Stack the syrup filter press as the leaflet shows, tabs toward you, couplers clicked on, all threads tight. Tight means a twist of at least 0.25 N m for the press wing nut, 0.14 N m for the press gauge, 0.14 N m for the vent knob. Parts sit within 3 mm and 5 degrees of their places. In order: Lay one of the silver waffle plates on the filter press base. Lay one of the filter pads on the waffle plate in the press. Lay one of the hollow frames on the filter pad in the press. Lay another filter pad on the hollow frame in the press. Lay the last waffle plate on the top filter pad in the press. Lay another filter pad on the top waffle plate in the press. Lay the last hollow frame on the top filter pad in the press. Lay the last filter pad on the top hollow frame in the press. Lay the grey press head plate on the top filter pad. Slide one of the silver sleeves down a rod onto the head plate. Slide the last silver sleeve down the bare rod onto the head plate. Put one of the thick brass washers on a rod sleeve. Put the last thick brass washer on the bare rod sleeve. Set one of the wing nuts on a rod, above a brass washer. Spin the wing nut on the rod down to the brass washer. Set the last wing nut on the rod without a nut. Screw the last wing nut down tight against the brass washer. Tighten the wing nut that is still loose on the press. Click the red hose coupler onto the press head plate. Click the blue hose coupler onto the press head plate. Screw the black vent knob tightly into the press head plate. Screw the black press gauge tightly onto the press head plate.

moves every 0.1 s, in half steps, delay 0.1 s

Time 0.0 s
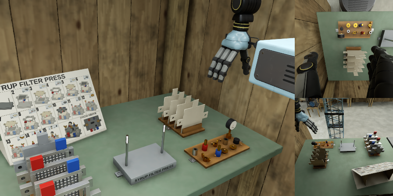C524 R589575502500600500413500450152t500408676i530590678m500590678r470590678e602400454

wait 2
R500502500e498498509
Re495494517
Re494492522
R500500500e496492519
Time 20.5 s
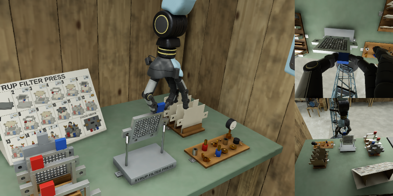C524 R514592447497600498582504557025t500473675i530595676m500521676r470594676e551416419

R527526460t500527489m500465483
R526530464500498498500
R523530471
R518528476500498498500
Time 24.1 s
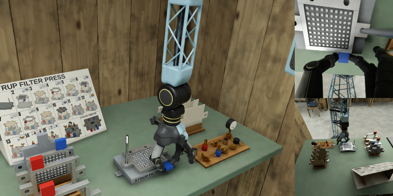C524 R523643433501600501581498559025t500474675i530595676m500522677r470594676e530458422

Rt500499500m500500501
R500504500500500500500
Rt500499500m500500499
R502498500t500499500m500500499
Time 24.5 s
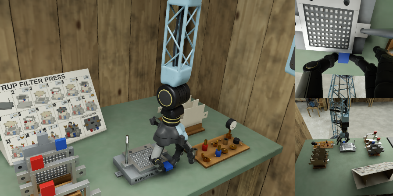C524 R522643433502600501581498559029t500472675i530595676m500524678r470594676e530458421

R502484500t500497500i500502499m500503499r500502499
R500464500t500493500i500511494m500507500r500511495
R500432500t500492500i500519489m500508501r500517491
R502406500t500495500i500520488r500520488
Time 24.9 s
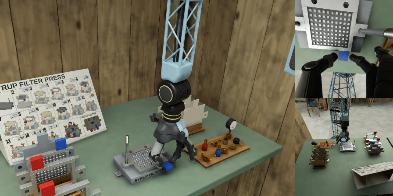C524 R523636433502600501581498559041t500466676i530605671m500530677r470604672e531451420

R502390500i500517488r500518488
R502382502i500511491r500512491e537390481
R509384517497500496500i500507494r500508494
R517394537493500495500i500504497
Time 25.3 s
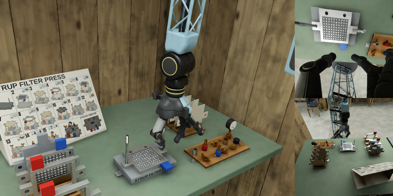C524 R523612434502600501581498559046t500464676i530622659m500533678r470622659e538428416

R529422568489500494500
R543454596486502492500r500501499
R550482612484502491500
R551496616482502489500
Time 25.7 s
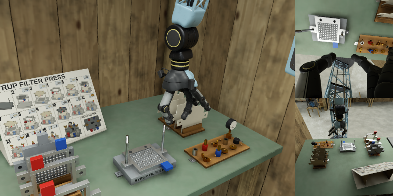C524 R530600449506600494581498558046t500464676i530624657m500533678r470624657e550421422

R551502616482502489500
R549502617484502491500e558554566
R551502614486502490500e553560561
R551502614486502490500
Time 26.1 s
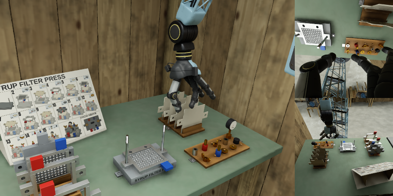C524 R540600473513597482582500558046t500464676i530624657m500533678r470625657e564430437

R551502614486502490500
R548502613486502490500
R545504605486502490500
R541504594488502490500
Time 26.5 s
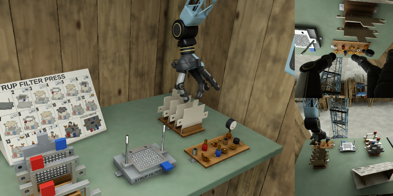C524 R551600497520594471583500556046t500464676i530624657m500533678r470625657e572446448

R532504571493502493500
R519502545495500495500
R508500521
R501500506
